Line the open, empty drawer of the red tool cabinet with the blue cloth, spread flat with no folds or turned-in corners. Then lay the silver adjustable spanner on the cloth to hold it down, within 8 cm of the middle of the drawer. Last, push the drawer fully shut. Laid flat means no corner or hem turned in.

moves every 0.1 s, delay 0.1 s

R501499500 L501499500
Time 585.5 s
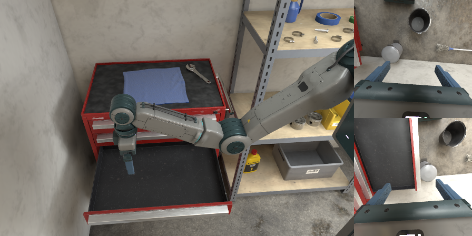C542 R461678393500600500508500400110e545657399 L470678273500600500508500400110e555657280

R501500500 L501500500
R501504500e498503500 L501504500e498503500
R501509500e498509500 L502509500e498509500
R502516500e498517500 L502517500e498517500
R501522500e498522500 L501522500e498522500
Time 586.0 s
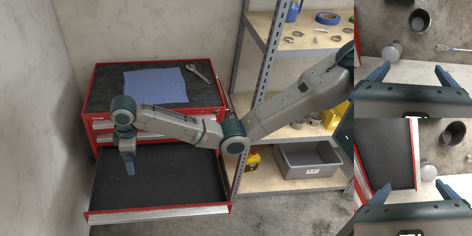C542 R461680393500600500508500400110e545660399 L471680273500600500508500400110e555660280

R501528500e499526500 L501528500e499526500
R501533500e500528500 L501533500e500527500
R501531500e500526500 L501531500e500526500
R501528500e499525500 L501528500e499525500
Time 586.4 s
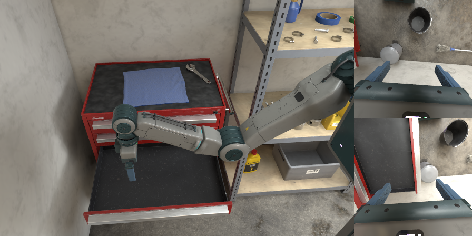C542 R461691393500600500508500400110e545670399 L470691273500600500508500400110e555670280

R502525500e498525500 L501525501e498524500
R502525500e498525500 L502525501e498525500
R502524500e498524500 L501524501e498524500
R501525500e498524500 L501524500e498524500
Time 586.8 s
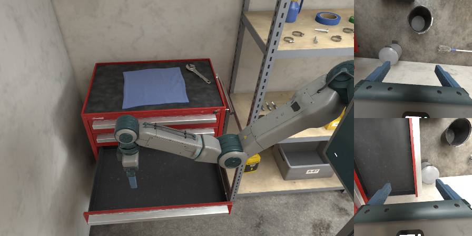C542 R461700393500600500508500400110e545679399 L470700273500600500508500400110e555679280

R501525500e498524500 L501525500e498524500
R501524500e498524500 L501524500e498524500
R501524500e498524500 L502524500e499524500
R501524500e498524500 L501524500e499524500
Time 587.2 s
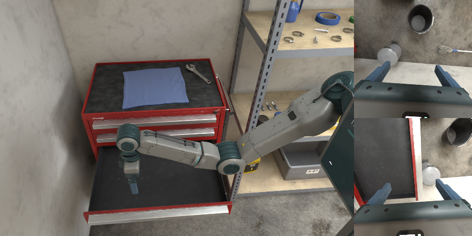C542 R461709393500600500508500400110e545688399 L470709273500600500508500400110e555688280

R501524500e498524500 L501525500e499524500
R501525500e499525500 L501526500e499525500
R501525500e499525500 L501525500e499525500
R501526500e499525500 L501525500e499525500
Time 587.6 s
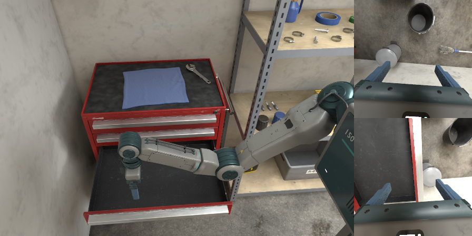C542 R461718393500600500508500400110e545697399 L470718273500600500508500400110e555697280

R501525500e499525500 L501524500e498524500
R501524500e498524500 L501524500e498524500
R501521500e498523500 L501521500e498524500
R501516500e497521500 L501517500e497521500
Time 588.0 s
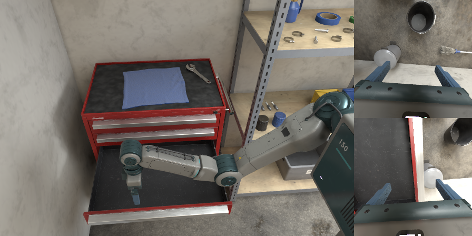C542 R461727393500600500508500400110e545706399 L470727273500600500508500400110e555706280

R501510500e497514500 L501510500e497514500
hold
hold
hold
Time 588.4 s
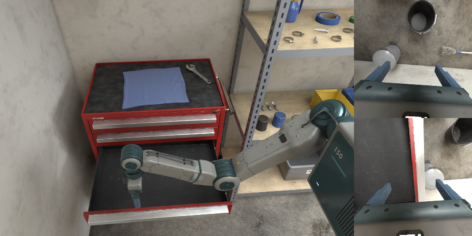C542 R461731393500600500508500400110e545710399 L470731273500600500508500400110e554710280

hold
hold
R487492518500501506491
R473484537500503512481
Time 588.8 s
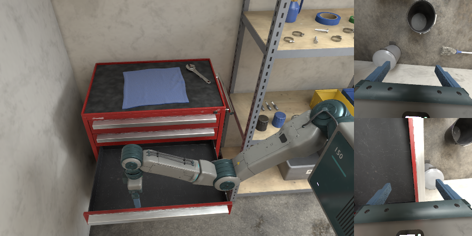C542 R461731393500600500508500400110e544710400 L470731273500600500508500400110e554710280

R462477552499504516500
R459476556499504517472
R459476556499504518500
R461475555500504518486
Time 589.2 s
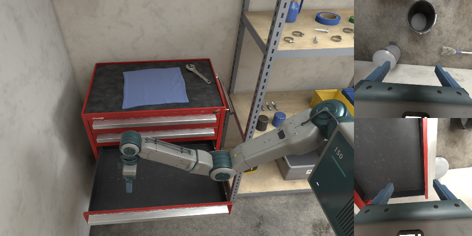C542 R448724409483598499504500400082e541705413 L470731273500600500508500400110e554710280

R468475555500504517500
R477473556500503516495
R491474557500501511500
R504474557500498506495
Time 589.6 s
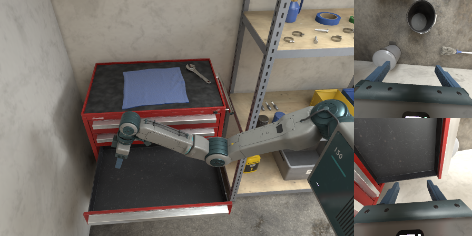C542 R437716428464593500500500400067e540701426 L470731273500600500508500400110e554710280

R518474557500496501500
R527474556500496500494
R532475557500496499500
R533475557500496499495
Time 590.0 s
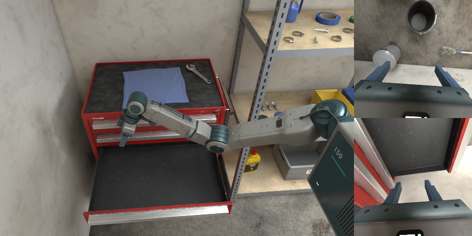C542 R443708448462592499503500400056e545699442 L470731273500600500508500400110e554710280

R533475557500495498500
R534475557500496498495
R534475556500496498500
R534474556500496499495
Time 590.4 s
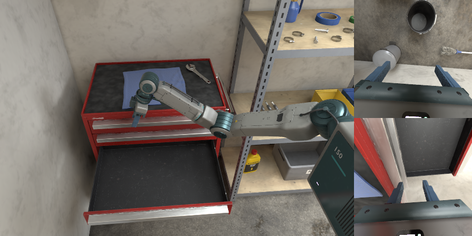C542 R454700468463593497509500400046e552694459 L470731273500600500508500400110e554710280

R534474556500496499500
R534474557500496499494
R534474557500496498500
R532475554500496498500
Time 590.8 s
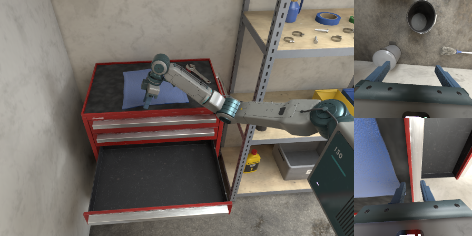C542 R465692488465593495513500401035e560687474 L470731273500600500508500400110e554710280

R523482537500497499500
R512490518
hold
R501498499501500500500
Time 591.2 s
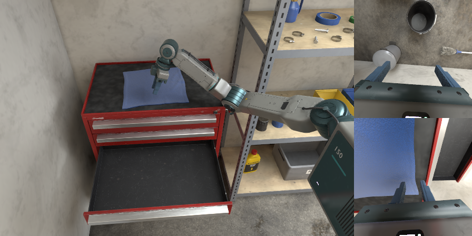C542 R472686500466594494517499401035e564682480 L471731273500600500508500400110e554710280

hold
hold
R502513501
R501527503
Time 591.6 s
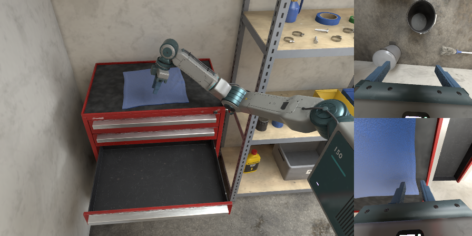C542 R472686500466594494517500401035e564683480 L470731273500600500508500400110e554710280

R501535503
R501533502
R501530500
R502526499
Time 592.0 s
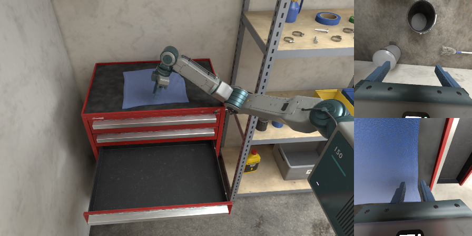C542 R472698501466594494517500401035e568688481 L470731273500600500508500400110e554710280

R502519499
R502512499
hold
R502502499500500500490
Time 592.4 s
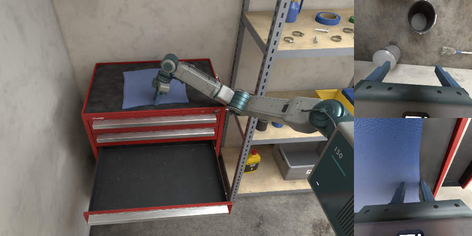C542 R472705501466594494517500401035e570690481 L470731273500600500508500400110e554710280

R501501499
R500501499500500500490
R501501499
R502501499499500500490
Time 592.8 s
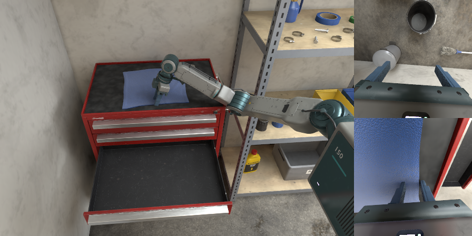C542 R472705501466594495517501401026e571690481 L470731273500600500508500400110e554710280

R501501499499500499490
R500501499499500499490
R501501499500500499490
R502502499
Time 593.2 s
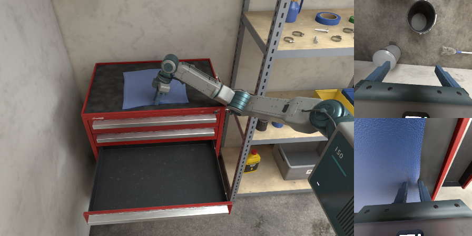C542 R472705501466594494517500401024e570690481 L471731273500600500508500400110e554710280

R502502499500500500492
R502502499499500500492
R502502499499500500492
R501502499499500500495
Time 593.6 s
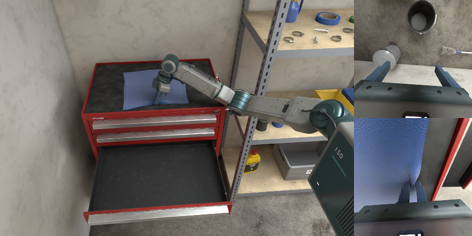C542 R472705501466594495517500401009e571690481 L470731273500600500508500400110e554710280

R501502499500500499495
R501502499500500499495
hold
hold
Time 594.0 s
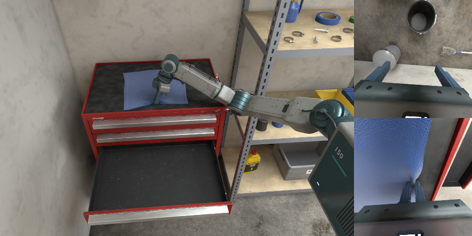C542 R472705501466594495517501401005e571690481 L471731273500600500508500400110e554710280

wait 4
R502485483
R504470466499501500500
R504465448495501500500
R506474438491502499500
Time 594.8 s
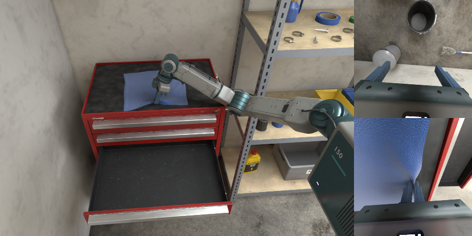C542 R473700495466594494516500401005e569690480 L470731274500600500508500400110e554710280

R506494434487502498500
R505513436487502498500
R504532442487502498500
R504544447489502499500 L501499500
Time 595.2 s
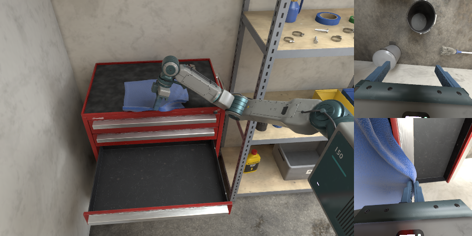C542 R474698473467593483514487402005e569697476 L470731273500600500508500400110e554710280

R505551450490501499500
R505552452492501499500
R505554454493501499500
R504555456494502499500
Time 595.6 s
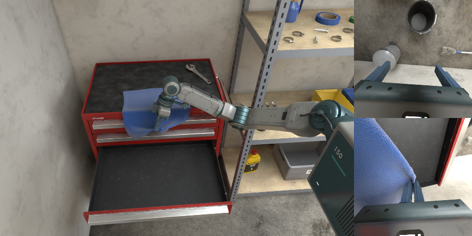C542 R475716457468591473512476404005e574708469 L470731273500600500508500400110e554710280

R503556457495502499500
R503556458495502500500
R503557459495501500500
R504557461496501500500
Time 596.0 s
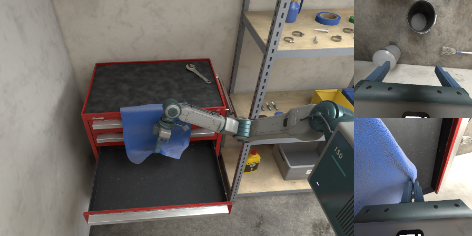C542 R476736442468589468509470405005e579720459 L470731273500600500508500400110e554710280

R503558471497501499500
R502557483
R502555500501500500500
R501551511504500501500
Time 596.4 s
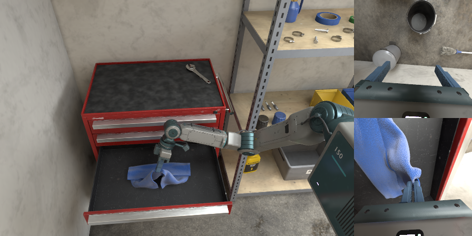C542 R476756433469589465508466406005e582727451 L470731273500600500508500400110e554710280

R501544513506500501500
R501535506507500501500
R502522483506500501500
R504510458
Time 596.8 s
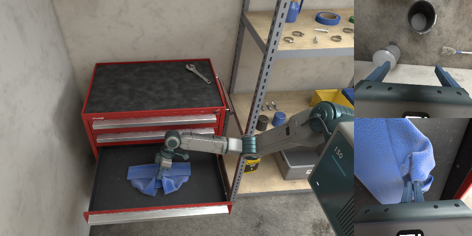C542 R476772436468590471509472404005e584730447 L470731273500600500508500400110e554710280

R505502440501501500500
R506500434
R506505439500501500500
R505511450
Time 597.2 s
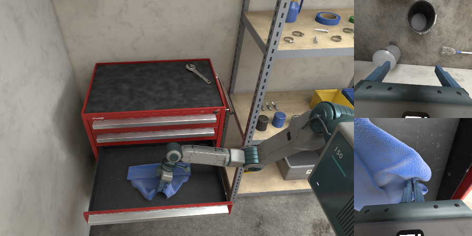C542 R478774417468591473508474404005e585737432 L470731273500600500508500400110e554710280

R503510468
hold
hold
hold
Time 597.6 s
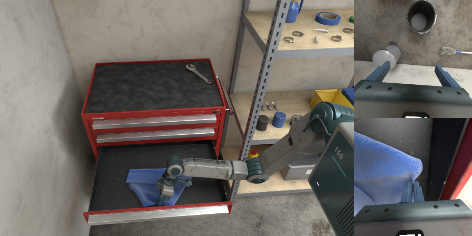C542 R478777407468591473508474404005e586739425 L470731273500600500508500400110e554710280

hold
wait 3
R502498499
hold
hold
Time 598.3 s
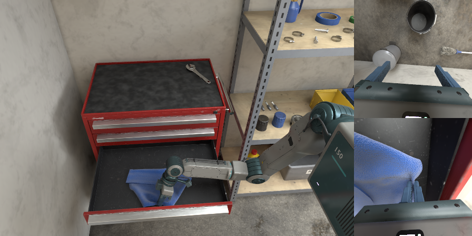C542 R478777406468591473508474404005e586739425 L470731273500600500508500400110e554710280

R501498500
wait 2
R500497500500500500514
R501496500500500500533
R501495500
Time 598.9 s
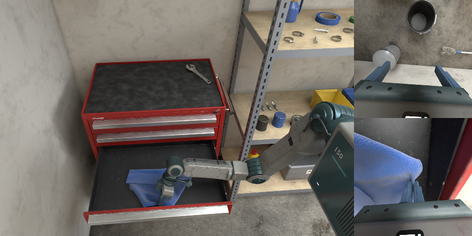C542 R478776406468591473508474404005e586739425 L470731273500600500508500400110e554710280

R501495500
R500494500
R499493500
R493489505502504500500
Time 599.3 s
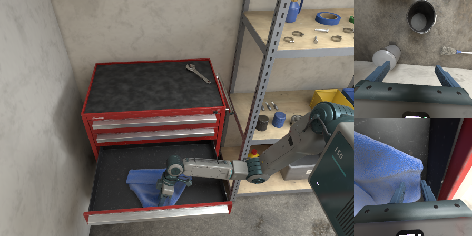C542 R478775407468591473508474404038e586738425 L470731273500600500508500400110e554710280

R485487511503509499500
R475488518505514499500
R469491522506517498500
R466494525506519498500
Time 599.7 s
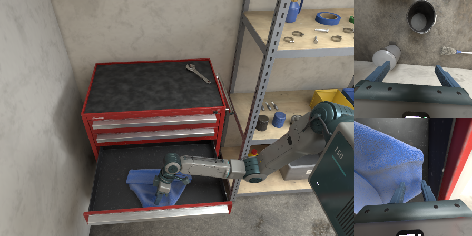C542 R473772411466592480497478403038e579736425 L471731273500600500508500400110e554710280

R465494525506520498500
R466494526507520498500
R466493525507520498500
R466493526507519498500
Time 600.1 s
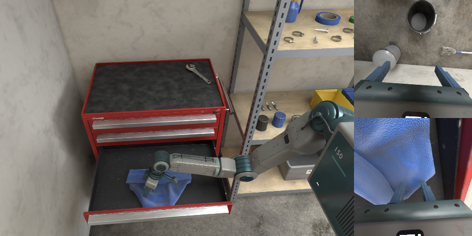C542 R460770419466594495474485405038e568729422 L470731273500600500508500400110e554710280

R466494525507519499500
R467494526507519499500
R467494525507520499500
R467493526507520498500
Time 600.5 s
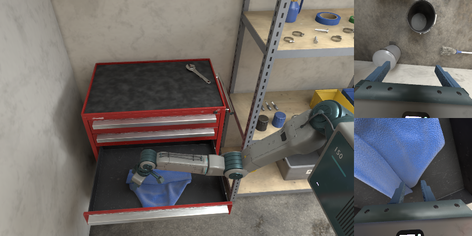C542 R449769428469595509452493412038e555720420 L470731273500600500508500400110e554710280

R469493524507519498500
R478494516505513499500
hold
hold
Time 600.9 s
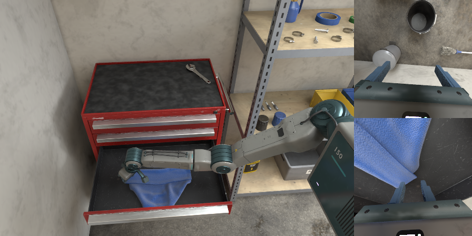C542 R438768436474594522436500423038e543707418 L470731273500600500508500400110e554710280

hold
R502498500
hold
R501503501
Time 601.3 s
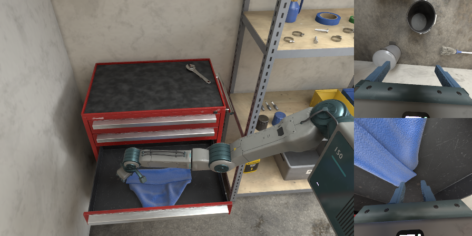C542 R438767436474594522435500424038e543707418 L471731273500600500508500400110e554710280

R501511501
R501518502
R501522502
R500520501
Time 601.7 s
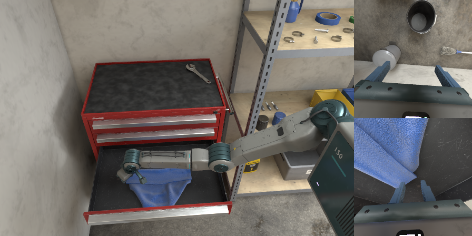C542 R438772436474594522435500424038e542706417 L470731273500600500508500400110e554710280

R501514500
R502508499
hold
R502500500500500500488
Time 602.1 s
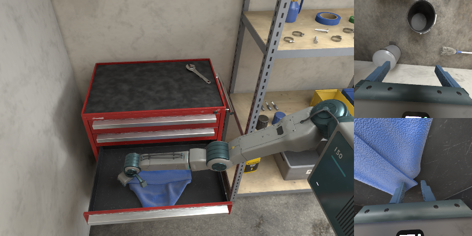C542 R438777437474594522435500424038e541704417 L470731273500600500508500400110e554710280

R501499500
R501499500500500500476
R502499500
R503499499499500500493
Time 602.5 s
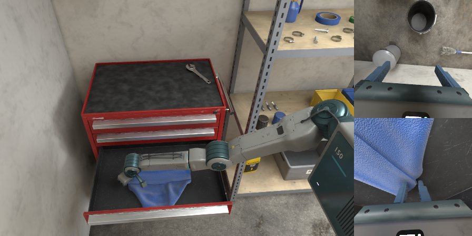C542 R438777437474594522435500424014e540703417 L471731273500600500508500400110e554710280

R502499500499500500493
hold
R502499500
hold
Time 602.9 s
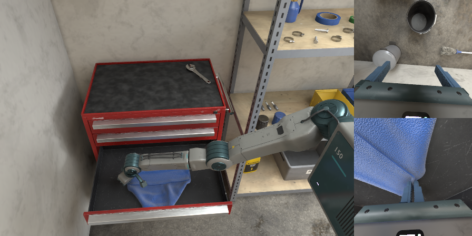C542 R438777437474594522436500424005e540703417 L471731273500600500508500400110e554710280

hold
hold
R501486507503501504500
R500475514507502507500
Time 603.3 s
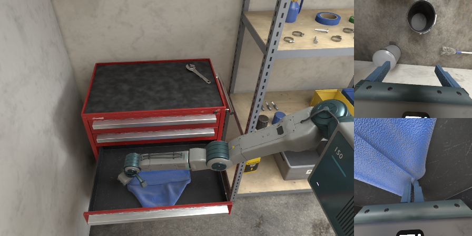C542 R438777437474594522436500424005e541705417 L470731273500600500508500400110e554710280

R499470522510503511500
R498474525511504513495
R498482529512504514500
R497489531513504514500
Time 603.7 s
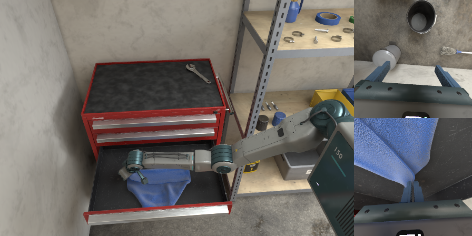C542 R437769444464587533433500426005e548713420 L471731273500600500508500400110e554710280

R497495532513504515500
R497499533513504515500
R497506534512504514500
R497512535511504513500
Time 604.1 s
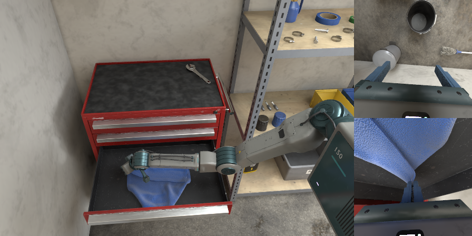C542 R436768455452574547429499429003e553717422 L470731273500600500508500400110e554710280

R497516533509503511500
R497516532507502508500
R498514529
R499511526502501502500
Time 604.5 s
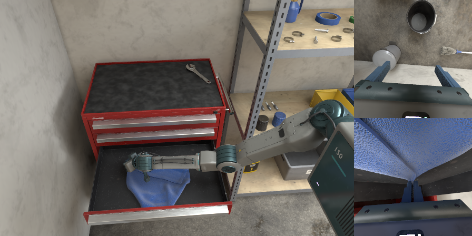C542 R434774467446562556427498432003e551714425 L470731273500600500508500400110e554710280

R500506517
R501502508
hold
R502500501
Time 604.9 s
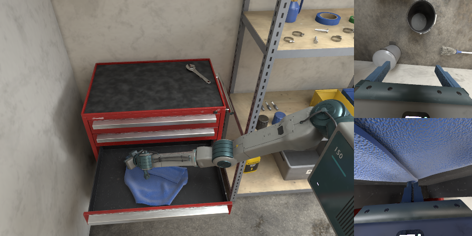C542 R433776472445561557427498432003e548711426 L471731273500600500508500400110e554710280

hold
hold
hold
R502498500500500500514
R502497500500500500531
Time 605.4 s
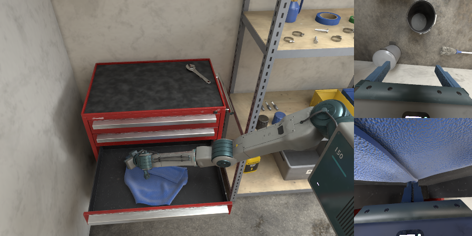C542 R433776472445561557427498432003e547710426 L471731273500600500508500400110e554710280

R502496500
R502495500
R502493500
R504490499
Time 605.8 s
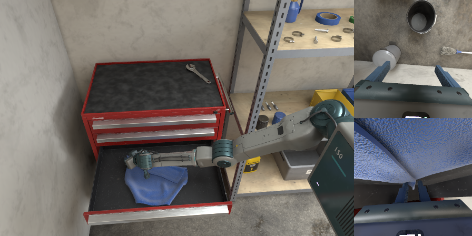C542 R433776473445561557427498432034e548711426 L470731273500600500508500400110e554710280

R510481492
R517472485
R524471480500497498500
R529476479500492496500
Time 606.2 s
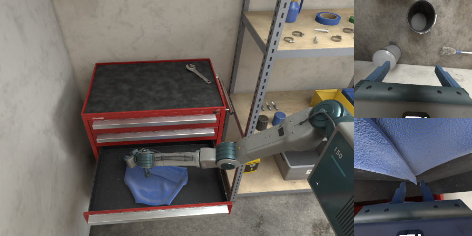C542 R437770470445561557427498432034e557720427 L470731273500600500508500400110e554710280

R531486482500487493500
R530494486501483492500
R529498488501481490500
R529500489501480490500
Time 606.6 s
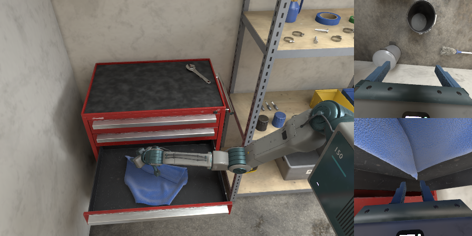C542 R447765464442566549438503422034e571729432 L471731273500600500508500400110e554710280

R530500489500480490500
R531500489500480490500
R531500489500480490500
R531500489501480490500
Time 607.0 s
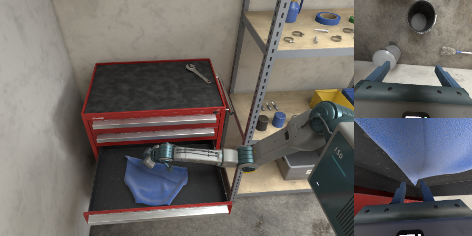C542 R457766460441572535459510409034e581732439 L470731273500600500508500400110e554710280

R531500489501480490500
R531500488501480490500
R531500489500480490500
R531500489500480489503
